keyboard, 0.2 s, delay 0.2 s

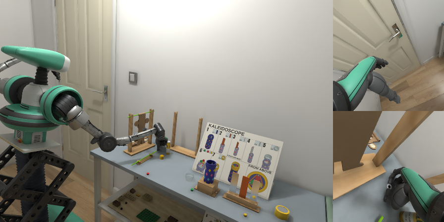R 1 681 1404, 2 100 1, 18 -1 98, 4, tips 16 35 106, 21 63 108, 7 45 63, -10 43 56, -22 42 51. L -865 298 1707, 0 100 0, -56 0 -83, 96, tips 15 12 123, 21 -106 124, 4 -106 125, -13 -107 122, -28 -104 102. Base. Camera 677, 2 27 96, 100 -8 0

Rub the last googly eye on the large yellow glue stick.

R> r2 x4 thumb 0 -4 2 index -1 4 2
